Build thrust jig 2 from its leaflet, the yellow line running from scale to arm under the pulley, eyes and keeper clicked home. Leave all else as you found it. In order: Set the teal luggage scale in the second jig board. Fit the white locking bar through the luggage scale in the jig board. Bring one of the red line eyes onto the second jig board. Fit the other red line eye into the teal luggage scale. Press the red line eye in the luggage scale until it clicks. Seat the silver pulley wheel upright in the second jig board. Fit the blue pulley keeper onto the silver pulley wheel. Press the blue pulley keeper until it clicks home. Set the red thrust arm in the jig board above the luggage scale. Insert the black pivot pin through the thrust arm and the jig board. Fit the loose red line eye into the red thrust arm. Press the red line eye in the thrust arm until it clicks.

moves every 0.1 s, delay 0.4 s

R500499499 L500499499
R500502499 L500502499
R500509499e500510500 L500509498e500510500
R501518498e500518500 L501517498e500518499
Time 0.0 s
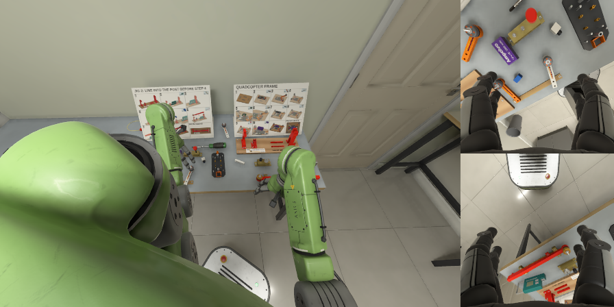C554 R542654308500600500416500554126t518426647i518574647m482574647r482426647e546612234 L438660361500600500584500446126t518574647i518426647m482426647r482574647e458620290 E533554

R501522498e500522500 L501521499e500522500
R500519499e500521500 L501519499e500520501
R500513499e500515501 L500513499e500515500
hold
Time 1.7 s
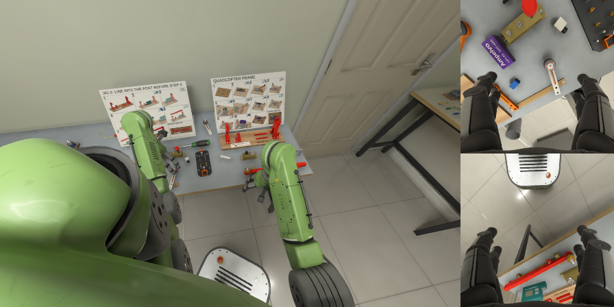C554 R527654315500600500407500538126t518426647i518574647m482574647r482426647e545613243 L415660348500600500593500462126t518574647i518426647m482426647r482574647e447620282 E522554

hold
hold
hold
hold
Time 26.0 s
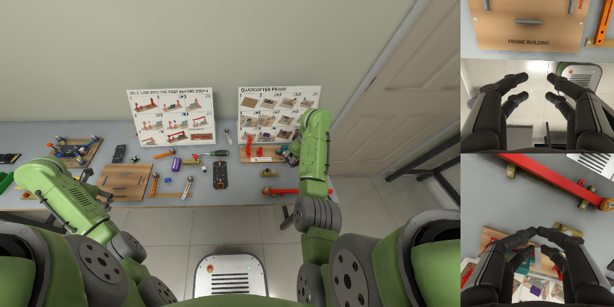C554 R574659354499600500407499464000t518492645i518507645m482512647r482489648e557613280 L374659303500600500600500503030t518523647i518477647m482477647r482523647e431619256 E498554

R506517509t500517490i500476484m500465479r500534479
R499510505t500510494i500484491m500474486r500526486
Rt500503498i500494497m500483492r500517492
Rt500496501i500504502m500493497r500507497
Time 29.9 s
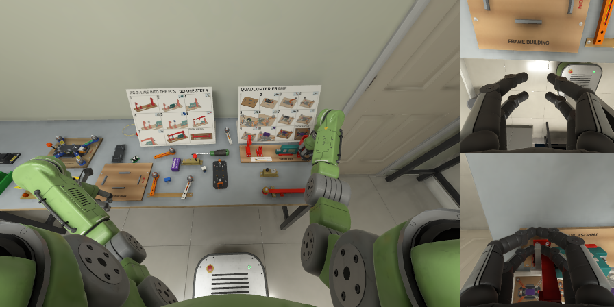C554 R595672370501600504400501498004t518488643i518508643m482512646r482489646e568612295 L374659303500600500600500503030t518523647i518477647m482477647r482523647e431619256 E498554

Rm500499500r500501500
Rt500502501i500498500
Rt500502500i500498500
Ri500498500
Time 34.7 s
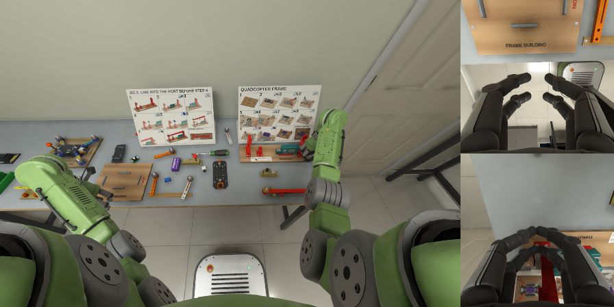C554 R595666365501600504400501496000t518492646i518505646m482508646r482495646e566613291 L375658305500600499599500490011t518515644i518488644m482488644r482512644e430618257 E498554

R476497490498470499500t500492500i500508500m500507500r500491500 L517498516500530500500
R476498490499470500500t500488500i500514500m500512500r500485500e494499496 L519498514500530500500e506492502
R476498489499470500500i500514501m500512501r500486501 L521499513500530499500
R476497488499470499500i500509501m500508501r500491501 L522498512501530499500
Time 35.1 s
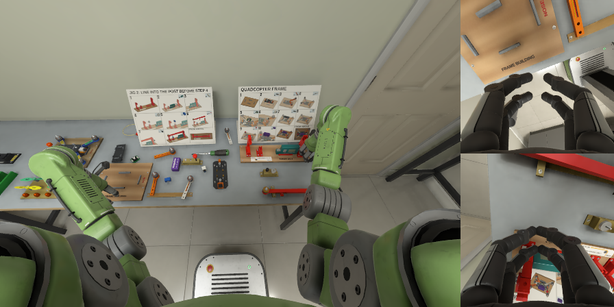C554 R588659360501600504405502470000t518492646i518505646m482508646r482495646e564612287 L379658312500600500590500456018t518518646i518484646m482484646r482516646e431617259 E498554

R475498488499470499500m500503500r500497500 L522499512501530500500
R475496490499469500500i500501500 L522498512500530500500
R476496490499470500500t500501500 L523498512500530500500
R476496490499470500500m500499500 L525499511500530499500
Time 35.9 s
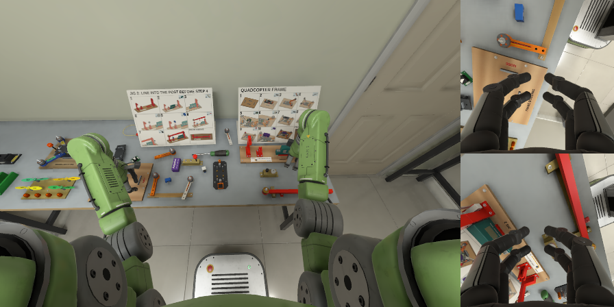C554 R567658351501600502467502405023t518481646i518519647m482520646r482480646e554611275 L398658324500600499517499402021t518519646i518482646m482482646r482518646e437614260 E498554

R475497489499470500500e493506493 L529499507500530499500
R476496490500470501500e494504493 L529499507500530500500
R476495490500470501500e494502493 L529498507500530500500
R476497489499470500500e494503494 L529499505500530500500
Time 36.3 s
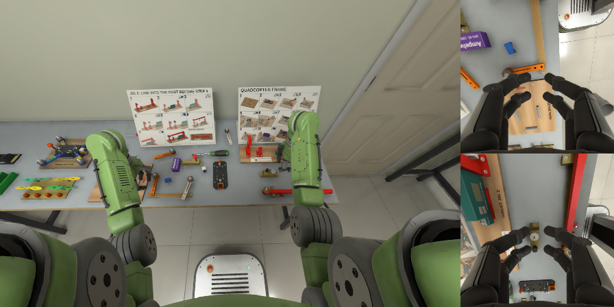C554 R558656347501600501506501400022t518481646i518519647m482519647r482481646e551609272 L408658327500600500480500402021t518519646i518482646m482482646r482518646e440613259 E498554

R476497488499470500500e494503495 L529499505500530499500
R478496490499472500500e495501495 L529498505500530499500
R480497491499475500500e496501496 L529498505500530500500
R485498493500481501500e497501497 L529499505501530500500
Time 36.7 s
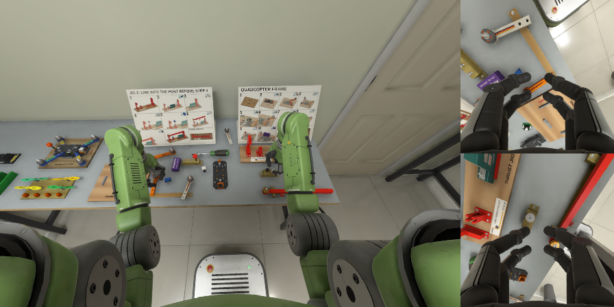C554 R547654343501600501547501412022t518481646i518519647m482519647r482481646e548611268 L420657330500600499439499421021t518519646i518482646m482482646r482518646e443612259 E498554

R490498495500487501500 L529499505501530499500
R495498497500493500500 L530499504500530499500
L529498504500530500500
L528498504500529500500
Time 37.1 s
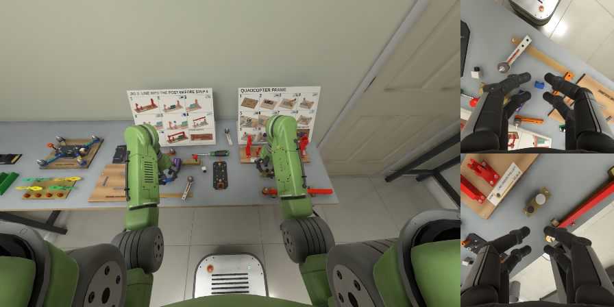C554 R538655339501600500579500439022t518481646i518519647m482519647r482481646e546613266 L434658333499600500409499459021t518519646i518482646m482482646r482518646e447610259 E498554

L528498502500529499500
L528499500500530499500
L528499498500530499500
L527498496500530500500
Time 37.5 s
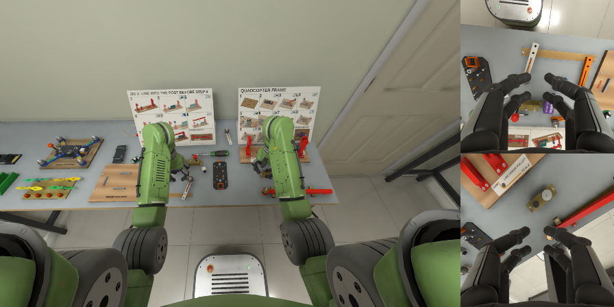C554 R536654339501600500583499444022t518481646i518519647m482519647r482481646e545613265 L446658336499600500400499502021t518519646i518482646m482482646r482518646e449609260 E498554

L526498496501530500500
L527498495501530499500
L527499495500530499500
L526499494500530500500
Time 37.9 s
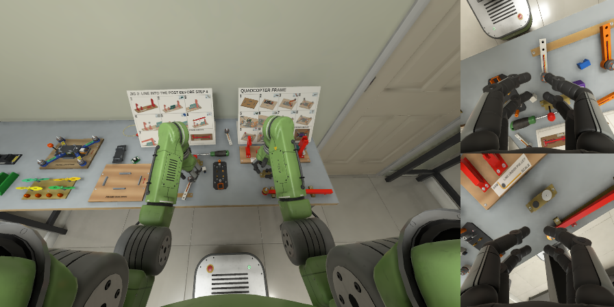C554 R536654339501600500582500443022t518481646i518519647m482519647r482481646e545613265 L458657335500600499410500544021t518519646i518482646m482482646r482518646e451608260 E498554

L524499493500530500500
L523498490500530500500
L521498487500529499500
L518498486500528499500
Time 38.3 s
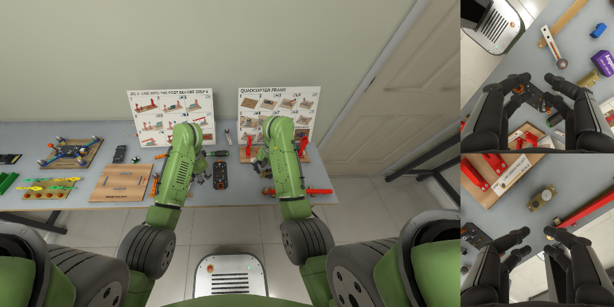C554 R536654339501600500582500443022t518481646i518519647m482519647r482481646e545613265 L469657334500600500438500578021t518519646i518482646m482482646r482518646e453608259 E498554

L515499486500525500500
L512499488500519500500
L508499492500513500500
L503500496500507500500
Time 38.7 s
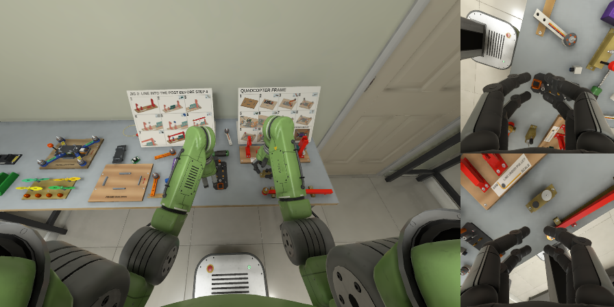C554 R536654339501600500582500443022t518481646i518519647m482519647r482481646e545613265 L477657330500600500471500596021t518519646i518482646m482482646r482518646e454608258 E498554

L501500498
hold
hold
hold
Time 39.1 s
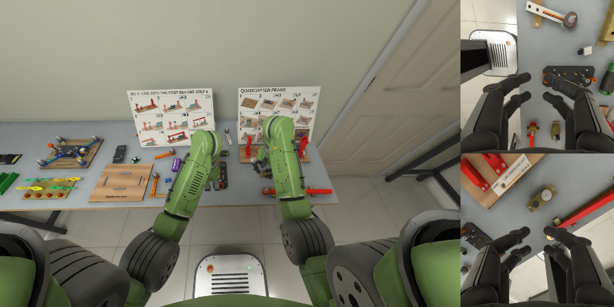C554 R536654339501600500582500443022t518481646i518519647m482519647r482481646e545613265 L481657326499600500497500600021t518519646i518482646m482482646r482518646e455609255 E498554

hold
L499499499
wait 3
B500501500
B502505500
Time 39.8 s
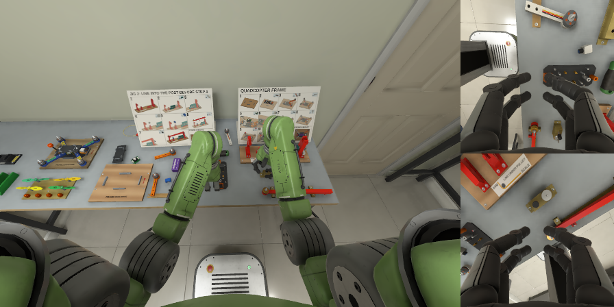C554 R536654339501600500582500443022t518481646i518519647m482519647r482481646e545613265 L481656326500600500497500600021t518519646i518482646m482482646r482518646e455609255 E498554

L499500499 B504512500
B507520499
B509526499
B512533499
R497499500500500500500 B513539499
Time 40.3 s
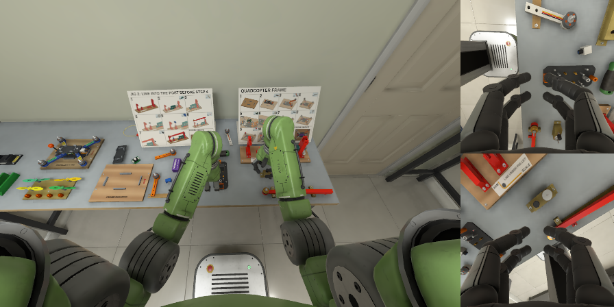C554 R536654339500600500582500443022t518481646i518519647m482519647r482481646e545613265 L481656326499600500497500600021t518519646i518482646m482482646r482518646e454610255 E498554

B515545499
B517549499
B519554499
R499500499 B521558499
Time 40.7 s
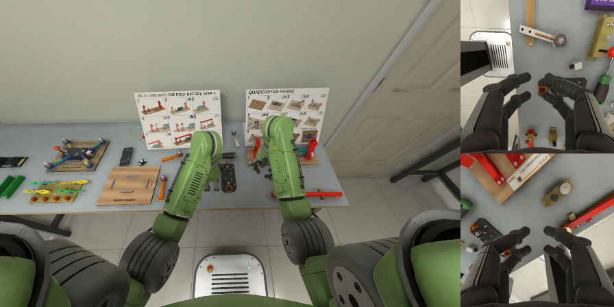C554 R536654339500600500582500443022t518481646i518519647m482519647r482481646e546613265 L481657326499600500497500600021t518519646i518482646m482482646r482518646e456610254 E498554

B522562498
B523565498
B523567498
B524569499
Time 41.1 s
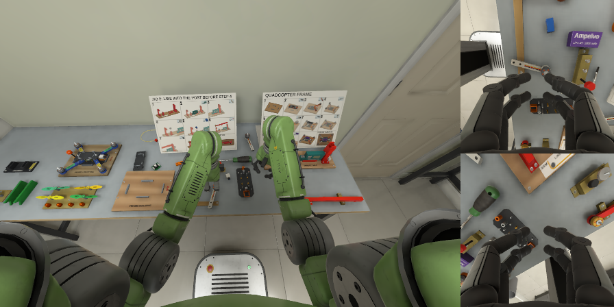C554 R536654339500600500582500443022t518481646i518519647m482519647r482481646e548613265 L481657326499600500497500600021t518519646i518482646m482482646r482518646e457610254 E498554

B524569498
B525570498
B524570498
B524569499
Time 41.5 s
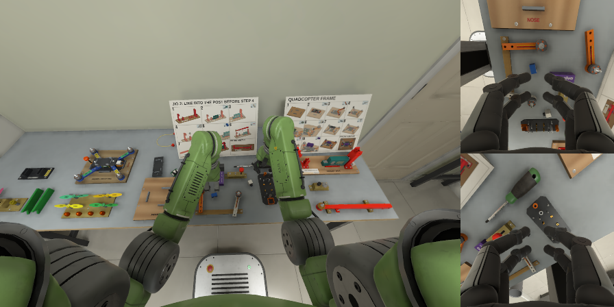C554 R536654339500600500582500443022t518481646i518519647m482519647r482481646e545613265 L481657326500600500497500600021t518519646i518482646m482482646r482518646e455610255 E498554

B523567498
B523564498
L502499499500500500500 B522561498
L501499499 B520557499
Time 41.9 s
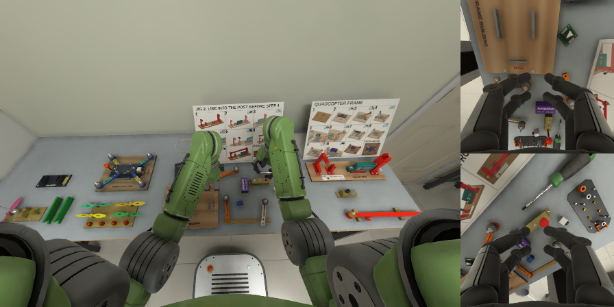C554 R536654339500600500582500443022t518481646i518519647m482519647r482481646e545613265 L481657326500600500497500600021t518519646i518482646m482482646r482518646e455610255 E498554

B518553499
B517548499
B515542499
B513537499
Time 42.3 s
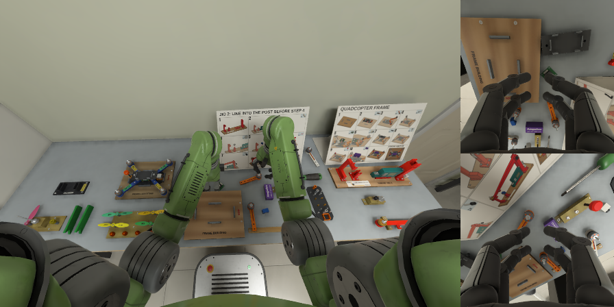C554 R536654339500600500582500443022t518481646i518519647m482519647r482481646e546613265 L482657326500600500497500600021t518519646i518482646m482482646r482518646e456609255 E498554

B510531499
B508525499
B506518500
B504511500
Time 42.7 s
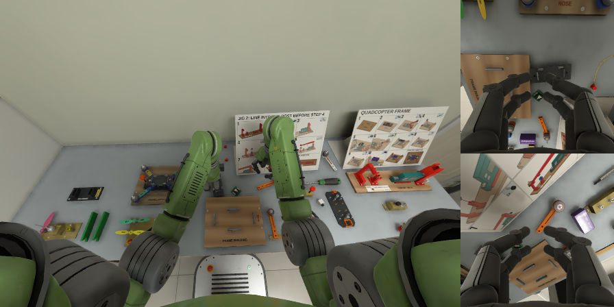C554 R537654339501600500582500443022t518481646i518519647m482519647r482481646e548613264 L482657326500600500497500600021t518519646i518482646m482482646r482518646e458609254 E498554

hold
hold
L503499500
L505501507
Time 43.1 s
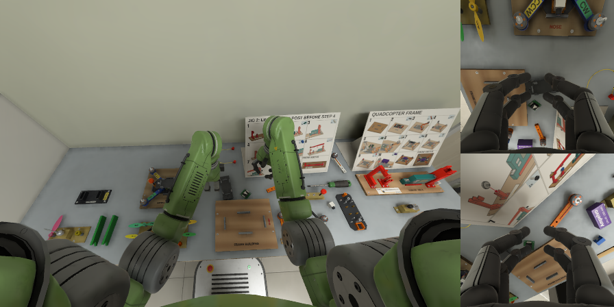C554 R537654339501600500582500443022t518481646i518519647m482519647r482481646e546613265 L482657326500600500497500600021t518519646i518482646m482482646r482518646e456609255 E498554

L507504517
L513507530500499500500
L518508541500498500500
L523507549
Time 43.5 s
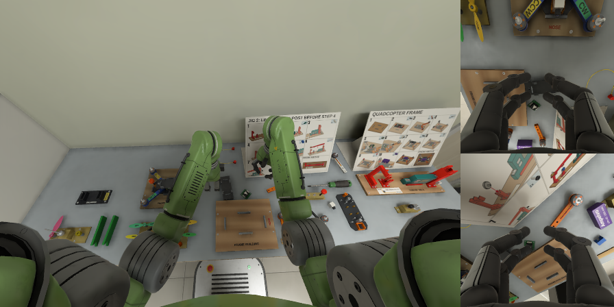C554 R536654339500600500582500443022t518481646i518519647m482519647r482481646e545613265 L481657326500600500497500600021t518519646i518482646m482482646r482518646e454609255 E498554

L526506553501498499500
L527504554
L526506552502498500500
L521517542
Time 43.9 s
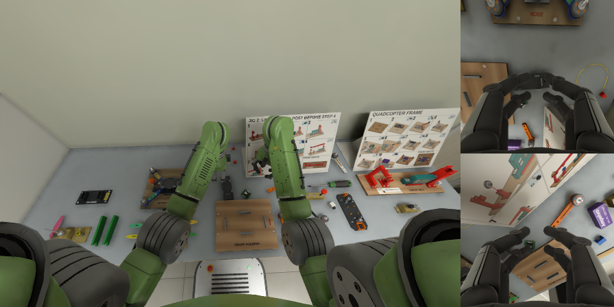C554 R536654339500600500582500443022t518481646i518519647m482519647r482481646e546613265 L488660340499600499495501600021t518519646i518482646m482482646r482518646e460610267 E498554

L514529529
L506530514
L501522504
L499512500501499499500
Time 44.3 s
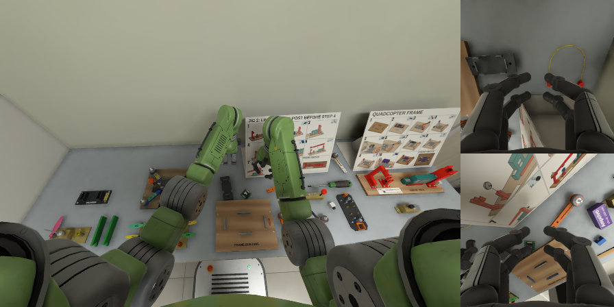C554 R536654339500600500582500443022t518481646i518519647m482519647r482481646e545613265 L499664364499600499493501600021t518519646i518482646m482482646r482518646e471604293 E498554

hold
Le499509499
hold
hold
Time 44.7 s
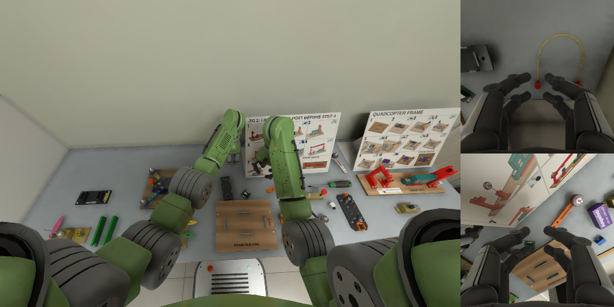C554 R536654338500600500582500443022t518481646i518519647m482519647r482481646e545613264 L501674368499600499492501600021t518519646i518482646m482482646r482518646e472606296 E498554

hold
hold
hold
hold
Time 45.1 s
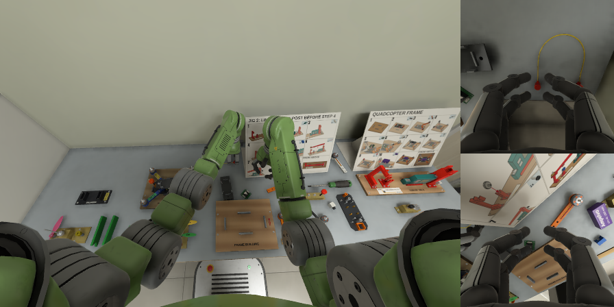C554 R536654339500600500582500443022t518481646i518519647m482519647r482481646e545613265 L501674368500600500492500600021t518519646i518482646m482482646r482518646e472608297 E498554

L499499499
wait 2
L498506499501499500500
L496513499501498499500
L497517498
L499514499
L500508499
hold
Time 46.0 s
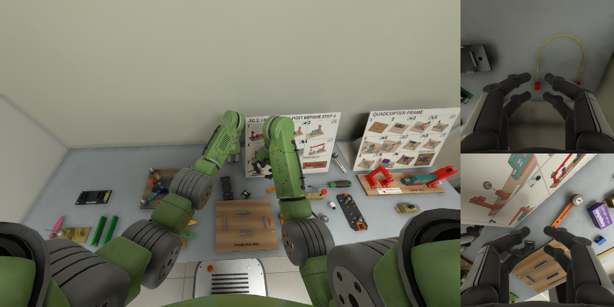C554 R536654339500600500582500443022t518481646i518519647m482519647r482481646e545613265 L501675368500600500491500600021t518519646i518482646m482482646r482518646e472608296 E498554

hold
Lt500498500i500502500m500502500r500498500
Lt500496500i500505500m500505500r500495500
Lt500496500
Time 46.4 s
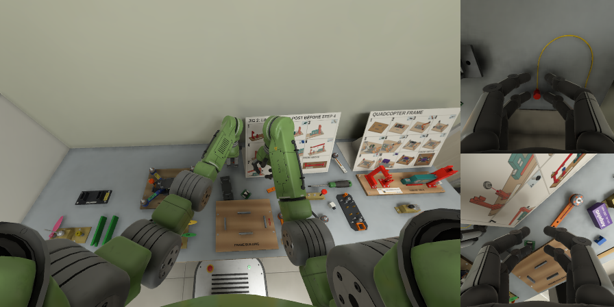C554 R536654339500600500582500443022t518481646i518519647m482519647r482481646e545613265 L500681368500600500490500599021t518519646i518482646m482482646r482518646e472611296 E498554

Lt500496500i500505500m500505500r500495500
Lt500496500i500505500m500505500r500495500
Lt500496500i500505500m500501500r500499500
Lt500496500i500505500m500499500r500500499
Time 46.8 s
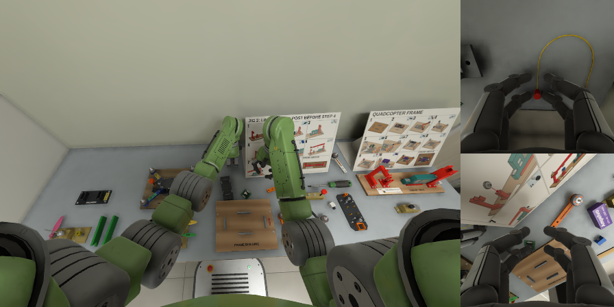C554 R536654339500600500582500443022t518481646i518519647m482519647r482481646e545613265 L500681368500600500490500599014t518515646i518485646m482485647r482515647e472611296 E498554

Lt500496500i500505500m500500499r500500499
Lt500496500i500505500
Lt500496500i500504500
Li500501500
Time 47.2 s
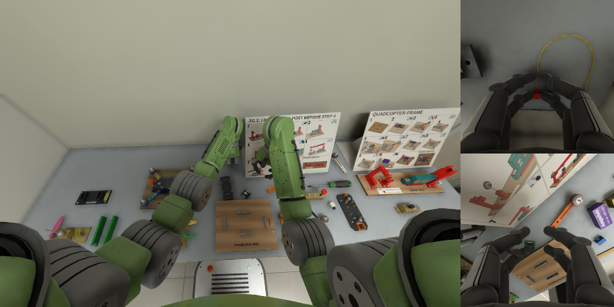C554 R536654339500600500582500443022t518481646i518519647m482519647r482481646e545613265 L500681368500600500490500599005t518511646i518490647m482486647r482514647e472611296 E498554

L499499499t500497498i500505497m500506498r500495498
Lt500498498i500505497
hold
Lt500498499
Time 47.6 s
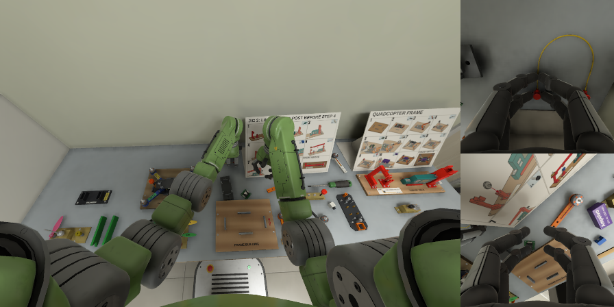C554 R536654339500600500582500443022t518481646i518519647m482519647r482481646e545613265 L500681368500600500490500599000t518508647i518494647m482486647r482514646e472611296 E498554

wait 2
L498490499
L495479498
L491468497500498500500
L488464494500495500500
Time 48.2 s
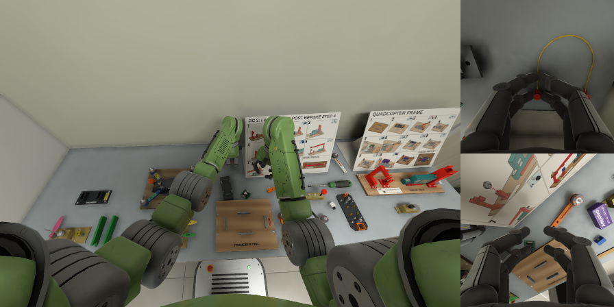C554 R536654339500600500582500443022t518481646i518519647m482519647r482481646e545613265 L500681368500600500490500599000t518508646i518495646m482487646r482514646e472611296 E498554

L486472491500490500500
L485486487499486500500
L485494486499484501500
L485495486499483501500
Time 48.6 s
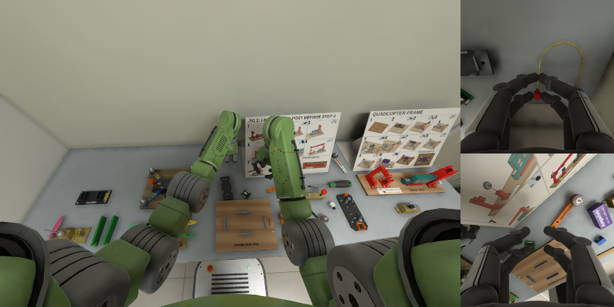C554 R536654339500600500582500443022t518481646i518519647m482519647r482481646e545613265 L497670367501600501487499599000t518508646i518495646m482487646r482514646e470609294 E498554

L486496485499483500500
L486496485500484500500
L486496485500484500500
L486496485499484500500
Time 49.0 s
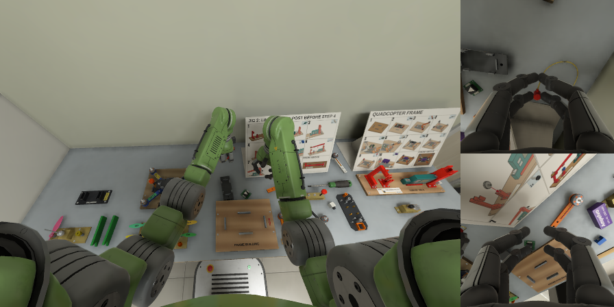C554 R536654339500600500582500443022t518481646i518519647m482519647r482481646e545613265 L492666363500600501469499595000t518508646i518495646m482487646r482514646e467610290 E498554

L486496486499484500500
L486496486500484501500
L486496486500484501500
L486496485499484500500
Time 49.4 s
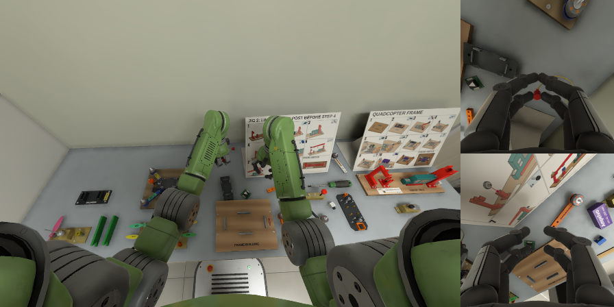C554 R536654339500600500582500443022t518481646i518519647m482519647r482481646e545613265 L486664357501600501447500585000t518508646i518495646m482487646r482514646e463613284 E498554

L486496486499484500500
L487496486499484500500
L488497487500486500500
L490498487500489500500
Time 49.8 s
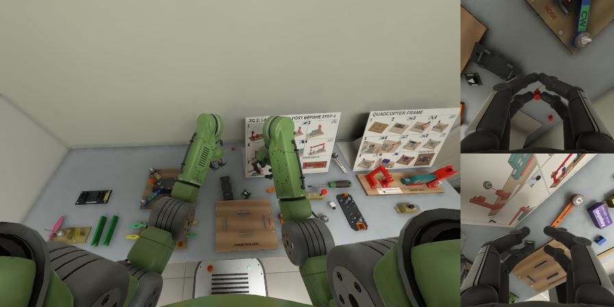C554 R536654339500600500582500443022t518481646i518519647m482519647r482481646e545613265 L480662351500600500426500568000t518508646i518495646m482487646r482514646e460616277 E498554

L492499488499490500500
L493499488499491500500
L492499488500491501500
L492500487500491501500
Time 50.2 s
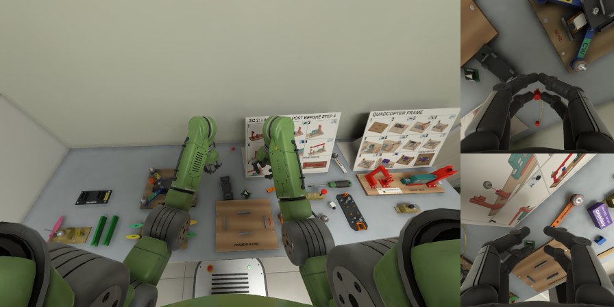C554 R536654339500600500582500443022t518481646i518519647m482519647r482481646e545613265 L475661345500600500414500552000t518508646i518495646m482487646r482514646e457618272 E498554

L492499488500491500500
L492500488500492500500
L492500488500491500500
L492500487499491500500
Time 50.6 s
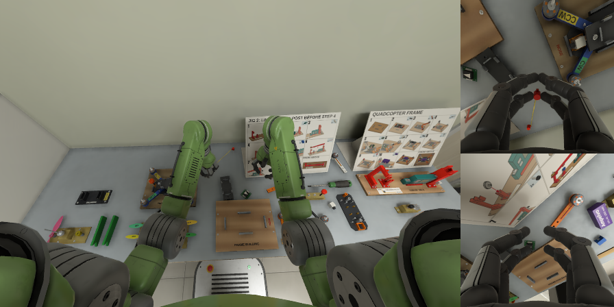C554 R536654339500600500582500443022t518481646i518519647m482519647r482481646e545613265 L472661340500600500408500539000t518508646i518495646m482487646r482514646e455619268 E498554

L493499488499491500500
L493499488500491500500
L492500488500491500500
L492500487500491500500e497498488
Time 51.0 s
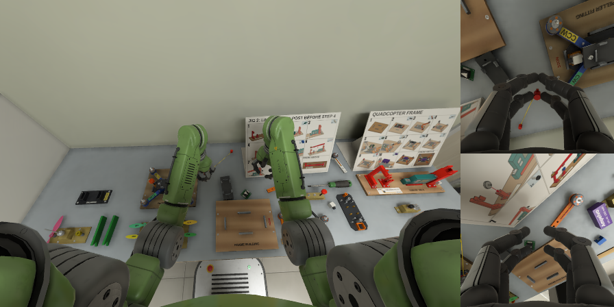C554 R536654339500600500582500443022t518481646i518519647m482519647r482481646e545613265 L469661336500600500404500529000t518508646i518495646m482487646r482514646e454620264 E498554

L492500487500492500500
L492499487500492500500
L492500487499491500500
L493499488499491501500
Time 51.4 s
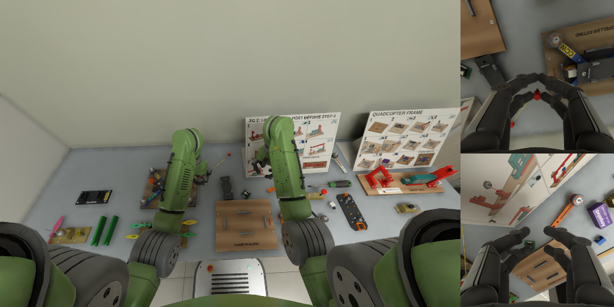C554 R536655339500600500582500443022t518481646i518519647m482519647r482481646e545613265 L465662331500600500401500514000t518508646i518495646m482487646r482514646e452621258 E498554

L494500489500492501500
L495500491500493500500
L496500495
hold
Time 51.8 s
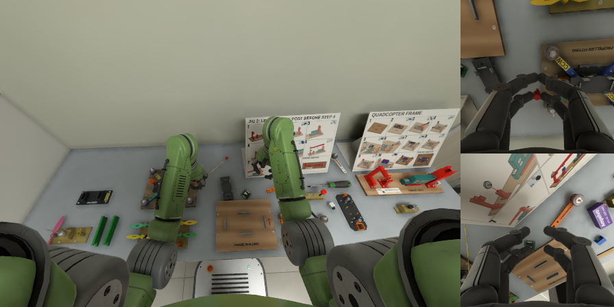C554 R536655339500600500582500443022t518481646i518519647m482519647r482481646e545613265 L462662327500600500400500503000t518508646i518495646m482487646r482514646e451622254 E498554

L500499499
hold
hold
Lt500498499
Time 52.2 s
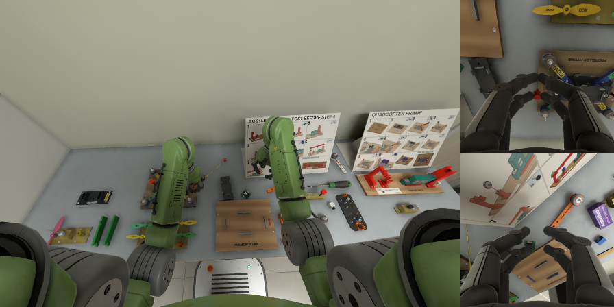C554 R536655339500600500582500443022t518481646i518519647m482519647r482481646e545613265 L460662324500600499400500495000t518508646i518495646m482487646r482514646e451622251 E498554

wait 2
R495496502505500501500 L502499502
R488493506510500502500 L504498506
R475490513516500504500 L505497507e502493508
R462490522518499505500e497514496 L505497506e502492506
R452492529514499505500 L503498503
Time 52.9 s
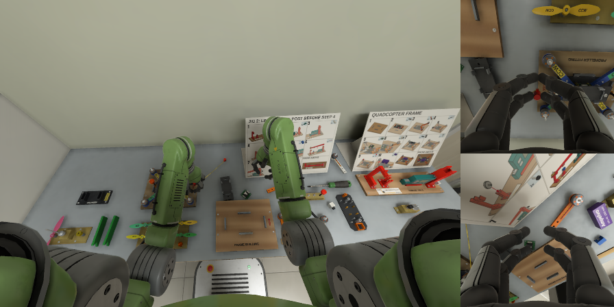C554 R536655339500600501582500443022t518481646i518519647m482519647r482481646e545614265 L461662324500600499400500495000t518508646i518495646m482487646r482514646e451622252 E498554

R447495533508499504500
R444499536502499503500e476502541 L500500500e500499500
R445503536497499501500e485501527 Le500501500
R449516533491499499500
